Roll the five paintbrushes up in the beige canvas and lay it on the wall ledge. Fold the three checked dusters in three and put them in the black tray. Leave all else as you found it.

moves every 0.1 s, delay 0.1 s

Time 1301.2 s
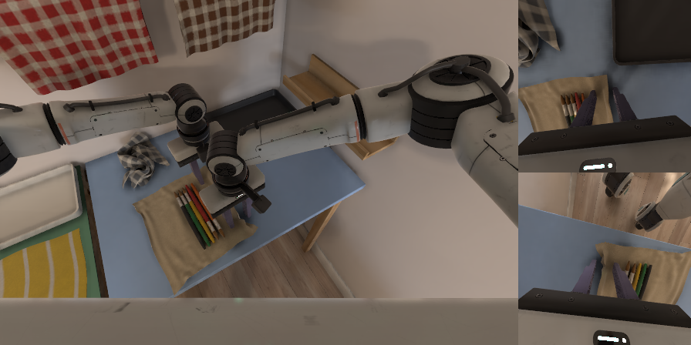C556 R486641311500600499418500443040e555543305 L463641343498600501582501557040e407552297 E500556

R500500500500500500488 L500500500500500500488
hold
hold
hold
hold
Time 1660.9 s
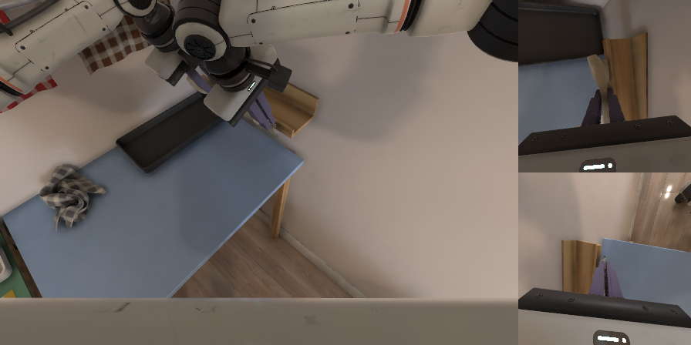C556 R506592347530589534440545434004e557517306 L476592374531589533560455566015e405548297 E500556

R505498505 L504498505
R505498506 L504497505500499500500
R505498506 L505497506
R505498506500499500500 L506498506
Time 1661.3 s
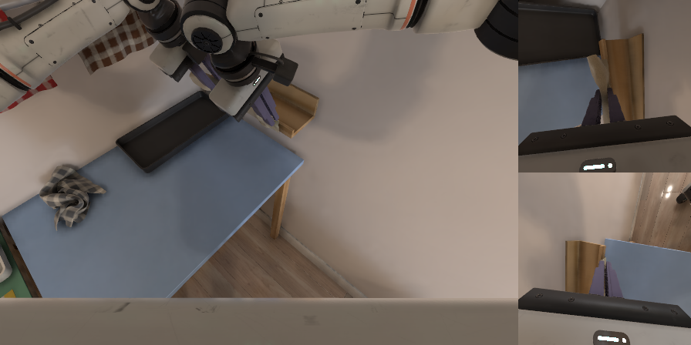C556 R508591349530589534440545434004e559517306 L478591376530589533559455567015e408547298 E500556

R505499506 L505499506
R504499505 L505499505
R505500505 L505499505
R505500505 L505500506
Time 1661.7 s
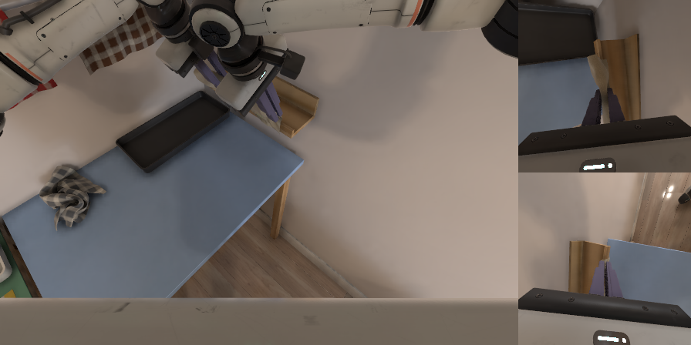C556 R510590351530589534440545434004e560517306 L480591379530589533559455567015e412546300 E500556

R505501506 L505500506
R505500506 L505500506
R505500505 L505500505
R505500505 L505500505
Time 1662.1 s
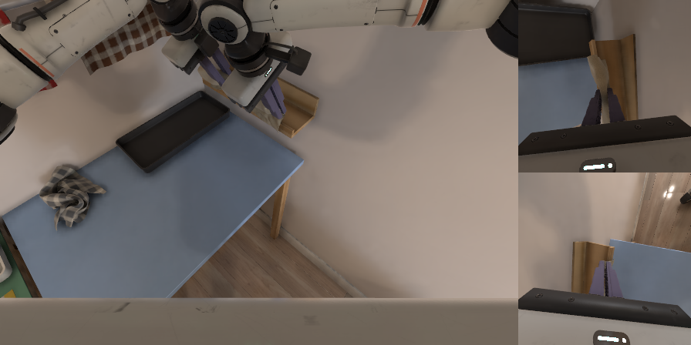C556 R513591354530589534440545434004e562518306 L482591381530589533559455567015e415546301 E500556

R505500506 L505499506
R505500506 L505500506
R505501506e503497499 L505500506
R505501506501500500500 L505501506
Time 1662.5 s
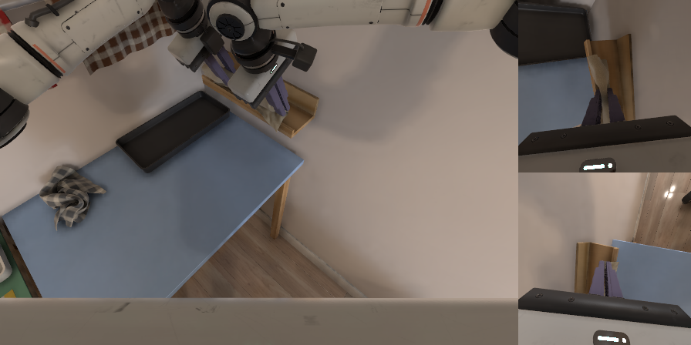C556 R515591356530589534440545434004e563518306 L484591384530589533559455567015e418545302 E500556

R505501505 L505501505
R505503504 L504502505
R504503505 L504503505
R504503505 L505504505
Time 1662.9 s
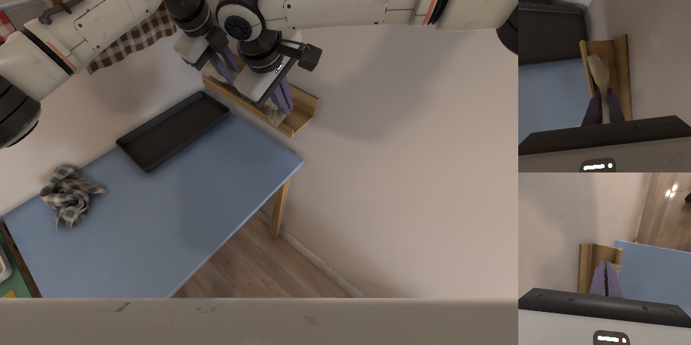C556 R517592359530589534440546434004e564518306 L486592386530589533559455567015e422545304 E500556

R504503505 L504504504
R503503504 L504503503
R502502503 L503502503
hold
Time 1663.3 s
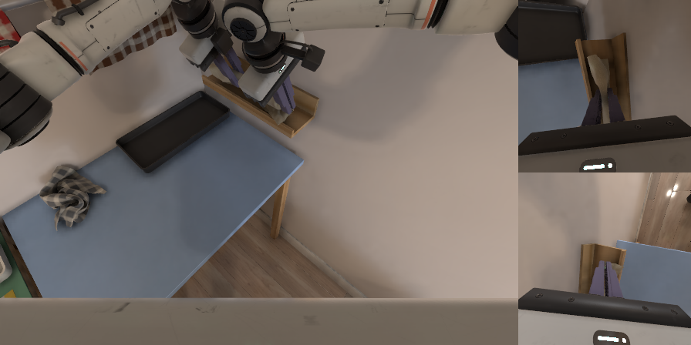C556 R519593361530589534440546434004e565519306 L488593388530589533559455567015e425545304 E500556

R501500500
hold
R500500500
hold
hold
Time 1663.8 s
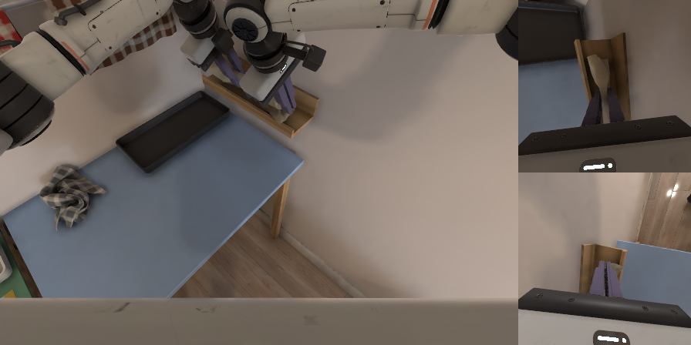C556 R519593361530589534440546434004e565519306 L488593388530589534559455567015e426545304 E500556

R500501500 L500500500
L500501501
R501502501 L501502501
R501503501 L501503501
R501503501 L501503501
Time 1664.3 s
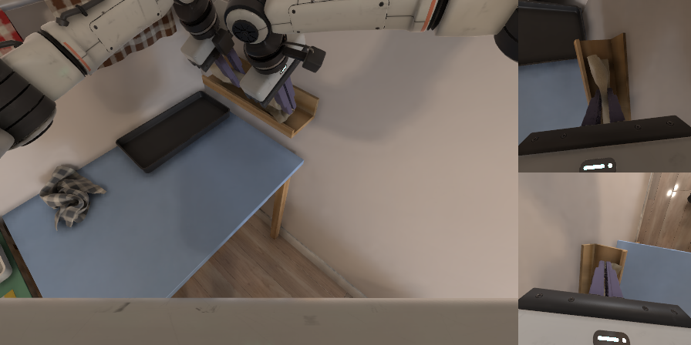C556 R519594361530589534440546434004e565519306 L488594389530589533559455567015e426545304 E500556

R501503501 L501503501
R501504502500501500500 L502504501
R502504502 L502504502
R502503502 L501503502501500499500
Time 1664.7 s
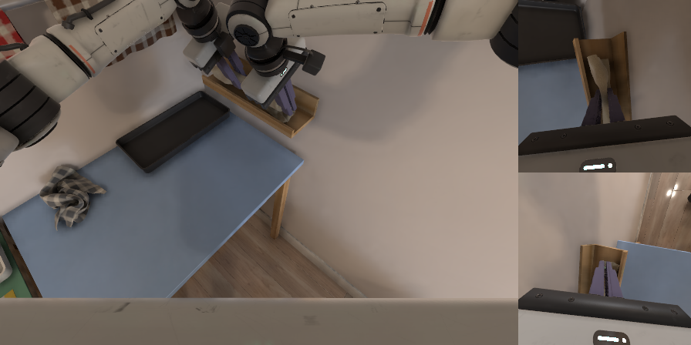C556 R520596362530589534440546435004e565520306 L489596389530589533559455567015e427546305 E500556

R502503502 L501502502
R502503502 L502502502
R502502502500500499500 L503503502
R502502502501500499500 L502503502501500500500
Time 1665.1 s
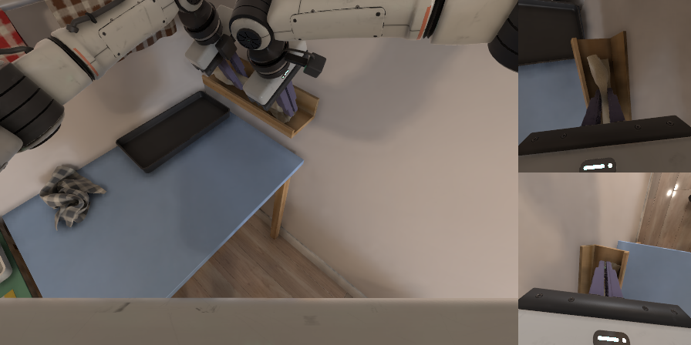C556 R521597363531589534440546435004e566521306 L490597390531589534559454566015e428547305 E500556

R501503502 L501503502
R502503502 L502502502501500499500
R503502503501500499500 L503502503
R502502503 L502503503
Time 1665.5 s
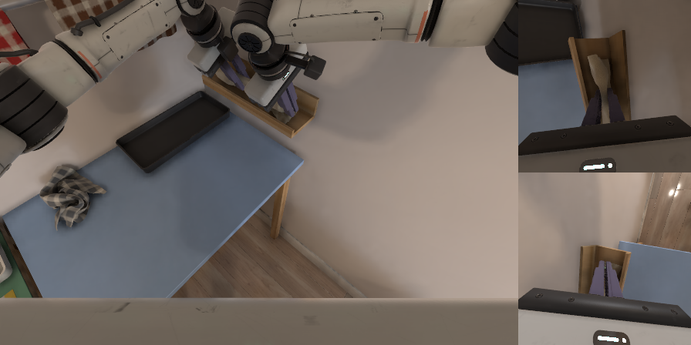C556 R521598364531588535440547435004e565522307 L491598391532588535559452565015e428547305 E500556

R501502502 L502503502500500499500
R501502501
L500502501501500500500
hold
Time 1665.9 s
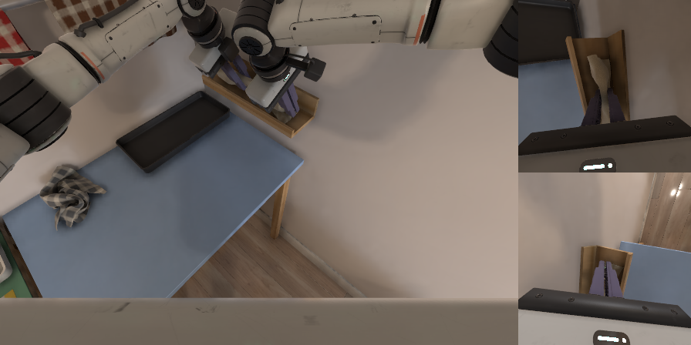C556 R522599364532588536440548435004e565522307 L491598392533587536558451565015e429548305 E500556

L500502500
hold
hold
hold
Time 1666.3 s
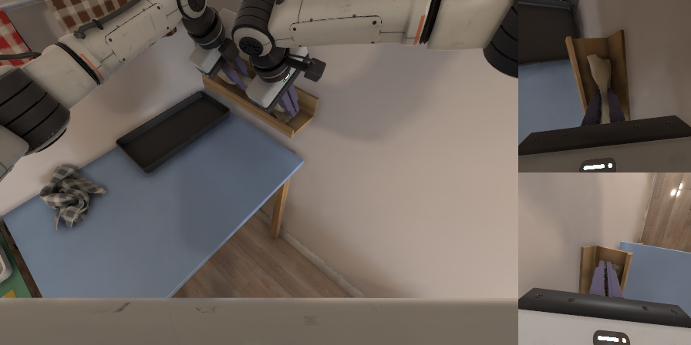C556 R522599364532588536440548435004e565522307 L491598392533587536558451565015e429548305 E500556

hold
hold
hold
hold
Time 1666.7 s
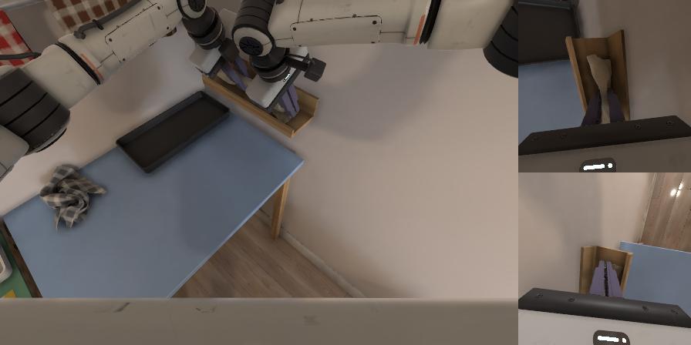C556 R522599364532588536440548435004e565522307 L491598392533587537558451565015e429548305 E500556

hold
hold
hold
hold
